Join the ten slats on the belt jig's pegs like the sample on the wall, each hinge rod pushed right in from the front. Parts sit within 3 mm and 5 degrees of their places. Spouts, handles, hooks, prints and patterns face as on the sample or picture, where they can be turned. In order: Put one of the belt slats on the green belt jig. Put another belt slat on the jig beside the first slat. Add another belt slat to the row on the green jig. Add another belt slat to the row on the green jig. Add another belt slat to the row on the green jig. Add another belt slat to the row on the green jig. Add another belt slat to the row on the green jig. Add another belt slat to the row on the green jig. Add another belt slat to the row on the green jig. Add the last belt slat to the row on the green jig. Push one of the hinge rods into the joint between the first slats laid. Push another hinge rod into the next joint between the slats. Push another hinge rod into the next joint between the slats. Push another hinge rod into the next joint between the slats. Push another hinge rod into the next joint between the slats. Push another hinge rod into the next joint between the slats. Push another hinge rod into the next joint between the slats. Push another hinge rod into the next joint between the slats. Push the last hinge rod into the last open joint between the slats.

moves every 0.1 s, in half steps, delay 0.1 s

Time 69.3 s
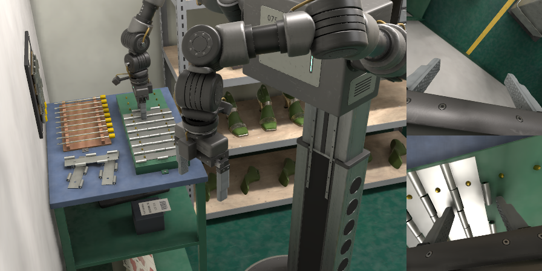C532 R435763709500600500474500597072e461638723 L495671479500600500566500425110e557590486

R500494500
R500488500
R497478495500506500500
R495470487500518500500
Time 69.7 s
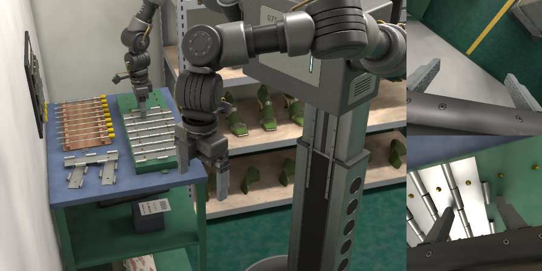C532 R435761709500600500474500597072e462637723 L495671479500600500566500425110e557590486

R486470469500540500500
R477482453500566500500
R466492434500588500500
R460498425500604500500
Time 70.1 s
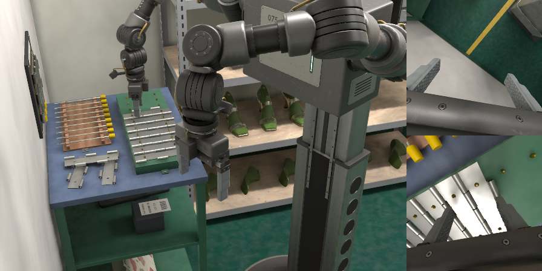C532 R432756702500600499507501600072e463636724 L496671479500600500566500425110e557590486

R459500420500610500500
R461500421500610498500
R461500421500612498500
R461500421500612500500
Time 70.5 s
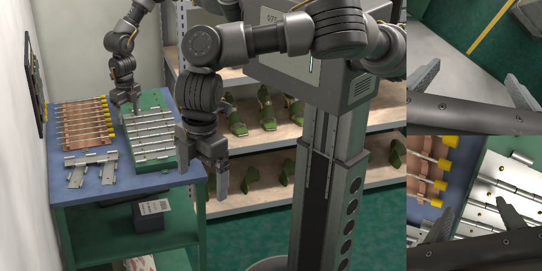C532 R423756685500600500580500560072e453642715 L495671479500600500566500425110e557590486

R460500423500612500500e459520451
R461500421500610500500e455518442
R459498420500612500500
R461500421500610500500
